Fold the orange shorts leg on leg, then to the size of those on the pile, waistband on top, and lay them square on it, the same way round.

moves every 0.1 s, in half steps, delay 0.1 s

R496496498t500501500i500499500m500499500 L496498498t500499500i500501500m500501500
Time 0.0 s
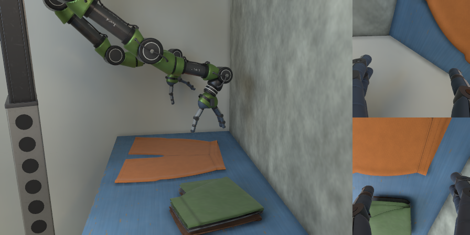C514 R532601610500600500592500539126t500425646i512574647m488574647e470515592 L507587734544588519419548466126t500575645i512426647m488426647e417524696

R496498498500502500500t500509500i500491500m500491500 L499500493t500491500i500509500m500509500
R497500497501504498500t500512500i500488500m500488500 L502500486501498498500t500488500i500512500m500512500
R499504493500506496500t500511500i500489500m500489500 L504504474t500489500i500511500m500511500
R499506491500508494500t500510499i500490499m500490499 L507504466500496496500t500489500i500511500m500511500
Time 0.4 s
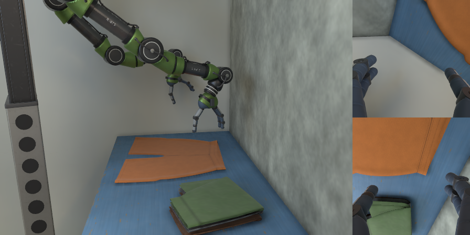C514 R532601610501600500593499537109t500436646i512562647m488562647e470515591 L508587732544588519420548465110t500564646i512437647m488437647e416524695

R500506489499512493500t500511500i500489500m500489500 L507508456500496496500t500489500i500511500m500511500
R501508487499516493500t500511500i500489500m500489500 L511508448500494496500t500489500i500511500m500511500
R501510487499518491500t500512500i500488500m500488500 L511510437500494496500t500489500i500511500m500511500
R502512486499520491500t500511500i500489500m500489500 L512512429500494494500t500489500i500511500m500511500
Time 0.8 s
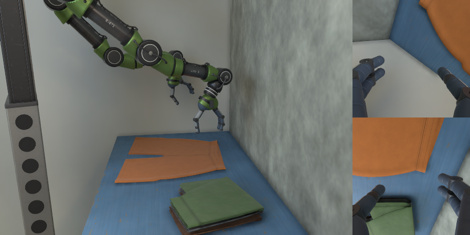C514 R533603608505600499595496530084t500449646i512550647m488550647e468517590 L510589724546587521422550463085t500552646i512450647m488450647e416526691

R504512484498522488500t500511500i500489500m500489500 L509516419499492493500t500489500i500511500m500511500
R506514481498524488500t500511500i500488500m500488500 L509516411499492493500t500489500i500511500m500511500
R503516477498528488500t500512500i500488500m500488500 L508516402499490493500t500489500i500512500m500512500
R504516476499530487500t500508500i500493500m500493500 L503518393497490492500t500488500i500512500m500512500
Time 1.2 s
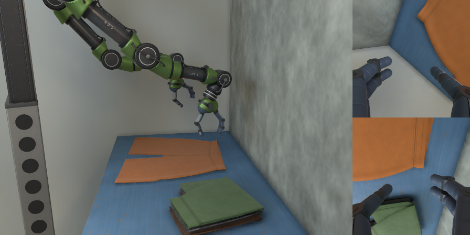C514 R534606605511599497598490516057t500462646i512536647m488536647e466520587 L512592710548585523426553459059t500539646i512462647m488462647e414529684

R501516477499532487500t500510498i500493499m500493499 L499520387495488491500t500494499i500504499m500504499
R499516476499534487500t500504500i500496500m500496500 L493520385495488491500t500483495i500513497m500513497
R499514476498534488500t500509498i500493499m500493499 L487520384495488491500t500495499i500504499m500504499
R497514475500536489500t500518495i500485497m500485497 L483518385494488493500t500487497i500511498m500511498
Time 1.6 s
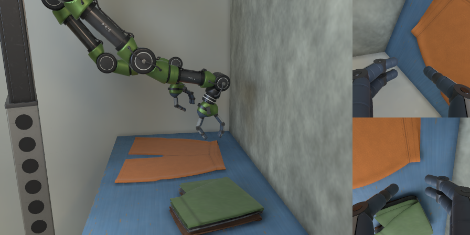C514 R535609601517598494598483497042t500470645i512530646m488530646e462525584 L512595691550583524431555453033t500524643i512474645m488474645e410533676

R497514475500534489500t500505499i500496499m500496499 L477518387492488492500t500506502i500497501m500497501
R495514474500536489500t500494502i500503501m500503501 L473518387492486494500
R495512476500536489500 L468518389491486496500
R492510477501536492500 L463518390491488496500
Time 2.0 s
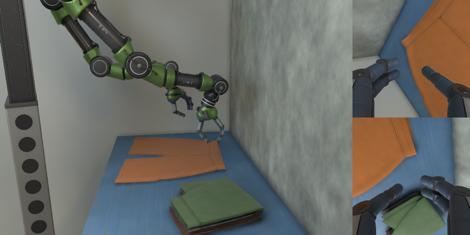C514 R535612597521597490595477477037t500473645i512527646m488527646e458528581 L509598671551582525437555445040t500529645i512472646m488472646e404536670

R490508477501536492500 L458518392488488497500
R488508476501536492500 L453518394488488497500
R486508477503536493500 L447518396487486499500
R485508479503536493500 L445518397487486499500
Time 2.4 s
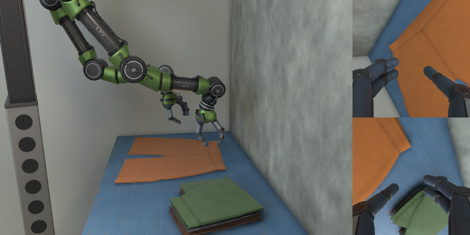C514 R534613592523596486586473457042t500470646i512529647m488529647e454532578 L502602653550583524443553437042t500530645i512471646m488471646e398540665

R485508479502536494500 L440518400487488499500
R485506479502536494500 L436516402487488501500
R482506480504536495500 L430516406488488504500
R479504483504538495500 L428516408488488504500
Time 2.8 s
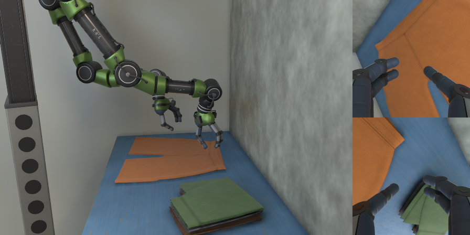C514 R532615589522596483574472439042t500470646i512529647m488529647e449535576 L492605636548585522448548429042t500530645i512471646m488471646e391542661

R477504482505538498500 L422516412487488505500
R477502482505538498500 L419514413487488505500
R476502484505536498500 L415514417486486507500
R476502486505536498500 L412514420486486507500
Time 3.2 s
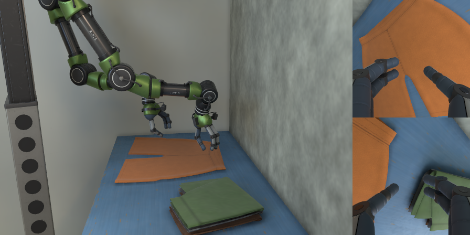C514 R529616585520596481559473424042t500470646i512529647m488529647e444538574 L478608620544588519452541422042t500530645i512471646m488471646e384544659

R475502488507536499500 L408512423485488509500
R475500488507538499500 L407512427485488509500
R472500489509536499500 L403512430487488512500
R472498489508536501500 L400512433487488512500
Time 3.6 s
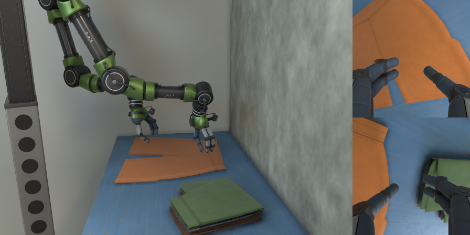C514 R525616583516597481541476412042t500470646i512529647m488529647e438541572 L463610607538591515456532416042t500530645i512471646m488471646e377546659

R471498490508536501500 L398510439486488514500
R471496492508536501500 L394508441486488514500
R470496494510536502500 L392508447488488514500
R469494496512536503500 L391506449489488517500
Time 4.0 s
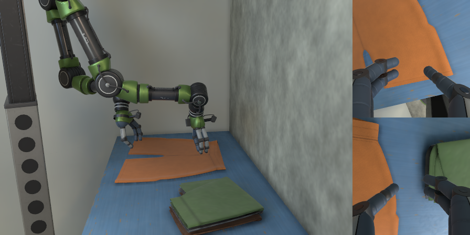C514 R520616581511598483521481404042t500470646i512529647m488529647e432543571 L446612597530595510460522411042t500530645i512471646m488471646e370547661

R469494496512536503500 L389506454489490517500
R468492498512536503500 L388504456488490519500
R470492499512534503500 L388504463490490520500
R470490500512534503500 L394500467491490518500
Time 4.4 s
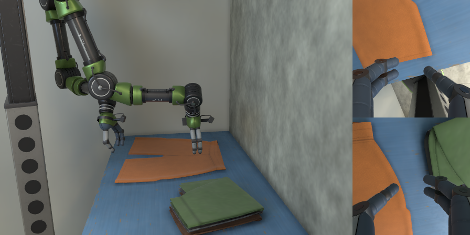C514 R515615581506599489501489401042t500470646i512529647m488529647e426545569 L427613589519598506464513407042t500530645i512471646m488471646e364548665

R474490500512530503500 L402500475492490518500
R475490503511528505500 L410498478493492517500
R477492503509524504500 L418500484493494517500
R479492504509520504500 L428498486494494515500
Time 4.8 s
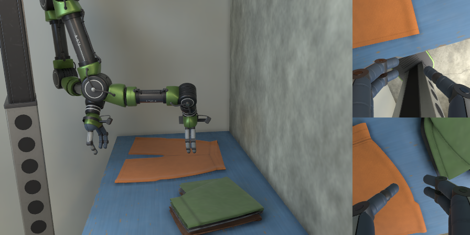C514 R511614581502600494484495401042t500470646i512529647m488529647e421547569 L411613584509600503468506405042t500530645i512471646m488471646e360549668

R481492503508518501500 L437498491495494513500
R486492503508516501500 L445496492497496512500
R486494503506514502500 L453496494496496509500
R488494502504510502500 L460498497
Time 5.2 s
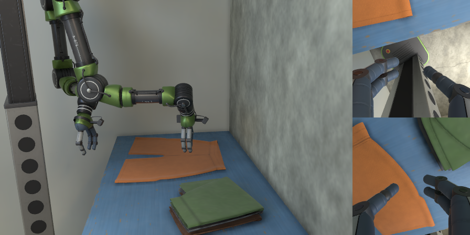C514 R508613582501600499474499403042t500470646i512529647m488529647e418547569 L402612582502600501471501404042t500530645i512471646m488471646e358549671

R491494501502506501500 L472500499498498504500
R495496502
hold
hold
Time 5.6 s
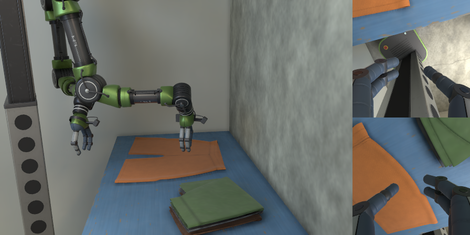C514 R508612582500600500472500404042t500470646i512529647m488529647e417547569 L398613582500600500472500404042t500530645i512471646m488471646e358549672

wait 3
R496496500 L496498500
hold
R496496500
R496498500
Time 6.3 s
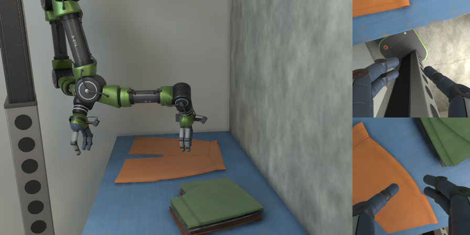C514 R507612582500600500472500404042t500470646i512529647m488529647e416547569 L398612582500600500471500404042t500530645i512471646m488471646e358549672

hold
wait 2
B503497505
B512488518
B523476534
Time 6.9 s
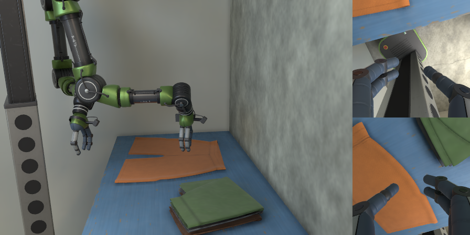C514 R508612583500600500473500404042t500470646i512529647m488529647e420547569 L399612582501600500472500404042t500530645i512471646m488471646e359549671

R507504499 B533467548
B539462555
B540461557
B536465552
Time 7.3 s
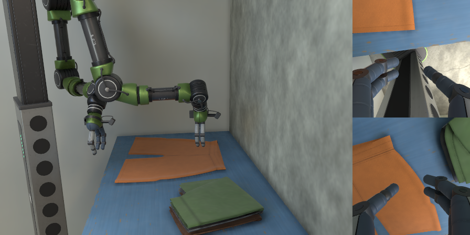C514 R530612597500600500487500401042t500470646i512529647m488529647e446547571 L422612581500600500487500401042t500530645i512471646m488471646e370549662

B528473542
B518483527
hold
hold
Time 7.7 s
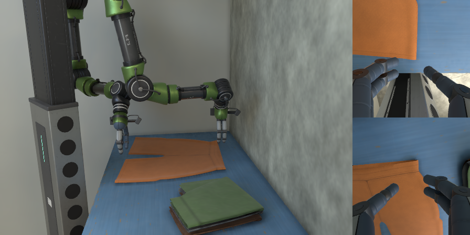C514 R546613611500600500498500400042t500470646i512529647m488529647e459548574 L441613583500600500497500400042t500530645i512471646m488471646e376549659

hold
hold
hold
hold
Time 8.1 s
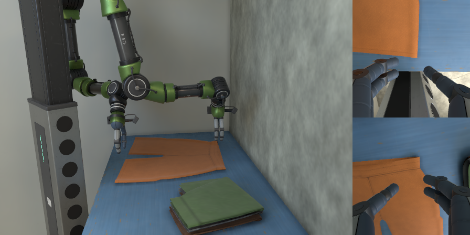C514 R543611610501600500498500400042t500470646i512529647m488529647e460547574 L437612583501600500497500400042t500530645i512471646m488471646e376549659

hold
hold
L493498500500500500500
hold
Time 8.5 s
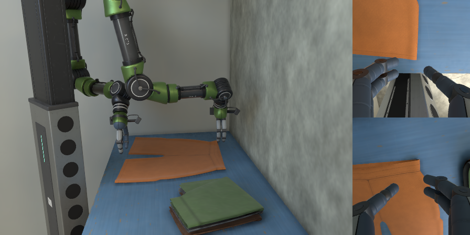C514 R545612610500600500498500400042t500470646i512529647m488529647e460547574 L440612583500600500497500400042t500530645i512471646m488471646e377549659

hold
hold
hold
R500502500 L500502500
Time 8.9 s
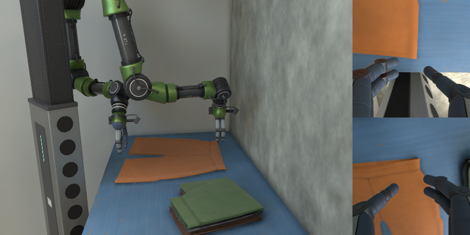C514 R544612610500600500498500400042t500470646i512529647m488529647e460547574 L439612582500600500497500400042t500530645i512471646m488471646e377549659

R497510500e500512500 L497512500e500512500
R496526499e500530500 L496528499e500530500
R494546501e500546500 L496548499e500546500
R497560500e500552500 L497560500e500554500
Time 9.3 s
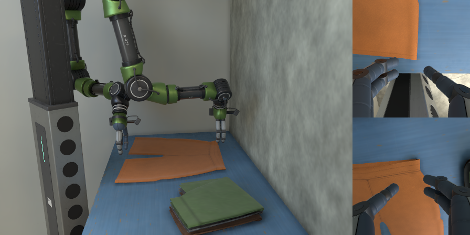C514 R544615610500600500498500400042t500470646i512529647m488529647e460551574 L439615582500600500497500400042t500530645i512471646m488471646e377552659

R497562500e502554501 L497562500e500554500
R500558500e502554501 L499560502e500554500
R497552500e500554500 L497554500e500554500
R497540500e498554499 L497542500e499554502
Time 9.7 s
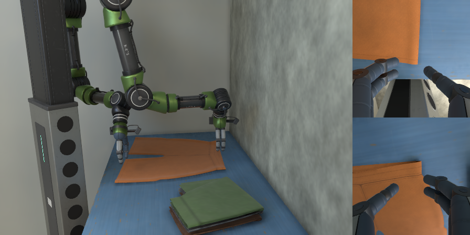C514 R545626610500600500498500400042t500470646i512529647m488529647e460560574 L439626582500600500497500400042t500530645i512471646m488471646e377562659

R496522499e498538499 Le499538502
hold
hold
hold
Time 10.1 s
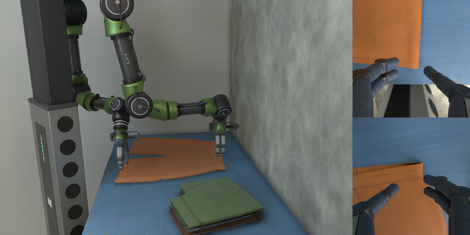C514 R544630610500600500498500400042t500470646i512529647m488529647e460565574 L439630582500600500497500400042t500530645i512471646m488471646e377566659

R497506500 L497506500
R497512500 L498514499
R498522499 L498524499
R497528498 L498530499
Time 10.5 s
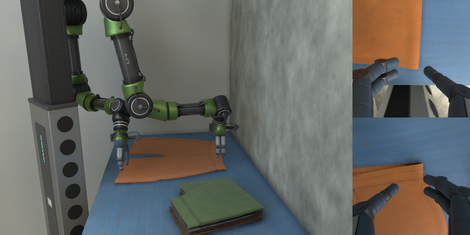C514 R544632610500600500498500400042t500470646i512529647m488529647e460565574 L439632582500600500497500400042t500530645i512471646m488471646e377566659

R496534495 L498534499
R496536495 L497536500
R496536495 L499536502
R497536498 L499538502
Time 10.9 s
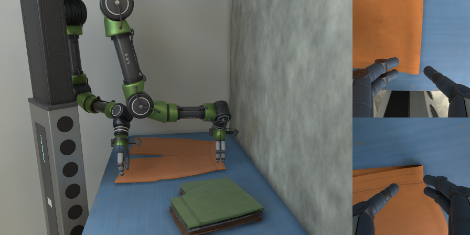C514 R544638609500600500498500400042t500470646i512529647m488529647e461565574 L439638582500600500497500400042t500530645i512471646m488471646e378566658

R497536498 L500536500
R497536498 L498536499
R497528498 L497530500
R497522498 L497524500
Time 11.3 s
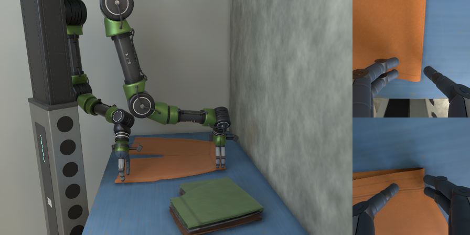C514 R544644609500600500498500400042t500470646i512529647m488529647e462565575 L439644582500600500497500400042t500530645i512471646m488471646e379566657

R497512498
hold
hold
L497500500
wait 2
R497500500
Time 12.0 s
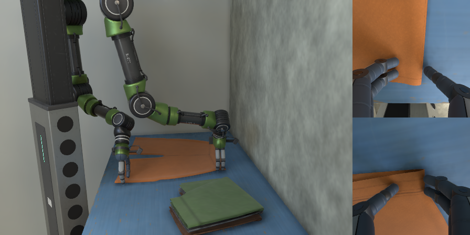C514 R544646609500600500498500400042t500470646i512529647m488529647e462565575 L439646582500600500497500400042t500530645i512471646m488471646e379566657

R497502500 L497504500
L497506500
R497502500 L498508499
R497504500 L498508499
Rt500501499 L497508500i500500501m500500501
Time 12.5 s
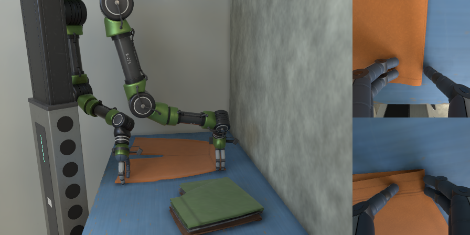C514 R544646609500600500498500400042t500470646i512529647m488529647e462565575 L439647582500600500497500400042t500530645i512471646m488471646e379566656

hold
L499506502
R498502499
hold
R498504499t500500501 L497504500
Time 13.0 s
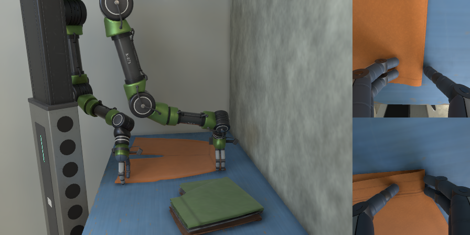C514 R544646609500600500498500400041t500470645i512529647m488529647e463565575 L439646582500600501497501400042t500530645i512471647m488471646e379566656

hold
hold
Rt500499501
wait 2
Rt500502500i500498500m500498500 Lt500498500i500502500m500502500
Rt500508499i500494499m500494499 Lt500493499i500506499m500506499
Rt500513497i500490498m500490498 Lt500497500i500503500m500502500
R497504498t500513497i500490498m500490498 Lt500492498i500507499m500507499
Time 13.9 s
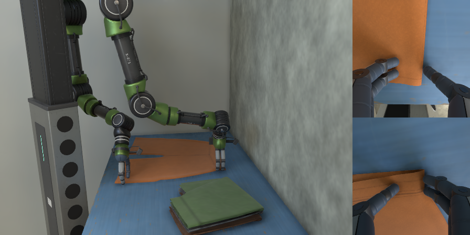C514 R544646609500600501498501400036t500473645i512526646m488526646e463565575 L439647582500600501497501400037t500527645i512473646m488473646e379566656

Rt500513496i500490497m500490497 Lt500499500i500501500m500501500
Rt500507499i500494499m500494499 L498506499t500494499i500505499m500505499
Rt500502500i500497500m500497500 Lt500503502i500500501m500500501
R498502499t500498502i500500501m500500501 Lt500503501
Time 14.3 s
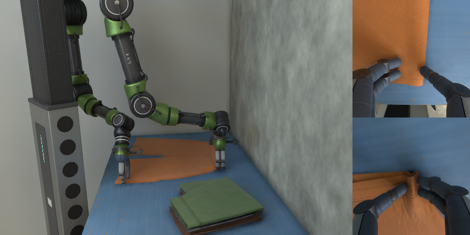C514 R544647609500600500498500400014t500485642i512516644m488516644e463565575 L439647582500600501497501400029t500522644i512476645m488476645e379566656

Ri500501501m500501501 L497504500
R497504500t500497502i500501501m500501501 Li500499501m500499501
Ri500501501 Li500499501m500499501
Ri500501501m500501501
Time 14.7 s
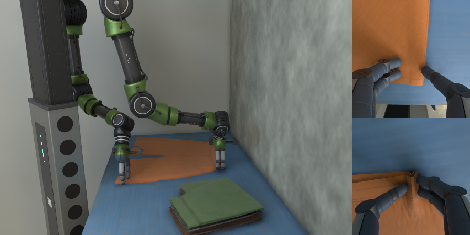C514 R544647609501600500498500400016t500484643i512517646m488517646e463565575 L439646582500600500497501400033t500526645i512475646m488476646e379566656

Rt500496502i500501501 Lt500497499i500502500m500502500
Rt500494502i500503501m500503501 Lt500490497i500507498m500507498
Rt500493502i500505501m500505501 Lt500484495i500512497m500512497
R498504499t500492502 Lt500485495i500513497m500512497
Rt500492502i500505501m500505501 Lt500491497i500509498
Rt500492502 Lt500499501i500504500m500504500
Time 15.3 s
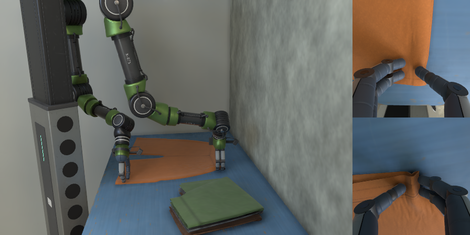C514 R544647609500600500498500400022t500481644i512520646m488520646e463565575 L439647582500600500497500400009t500511641i512486644m488485644e379566656

R497504500t500492502i500504500m500504500 L497504500t500503503i500500501m500501501
Rt500492502 Lt500505504i500498502m500499502
Rt500493502m500503500 L497506500
R497504500t500493502i500499500m500500501 Lt500503502m500498502
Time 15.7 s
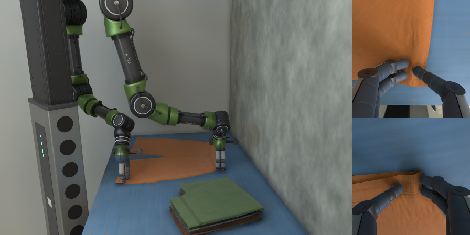C514 R544647609501600500498500400030t500477645i512524647m488524646e463565575 L439647582500600500497500400010t500513643i512487644m488486644e379566656

Rt500501500i500497499m500498499 L497506500t500502501i500498502
R497504500t500511496i500490497m500490497 L497504500t500504501i500496502m500496502
Rt500521491i500483494m500483494 Lt500506501i500494502m500494502
Rt500522491i500483494m500483494 Lt500507501i500493501m500493501
Rt500514495i500489497m500488497 Lt500506501i500492502m500493502
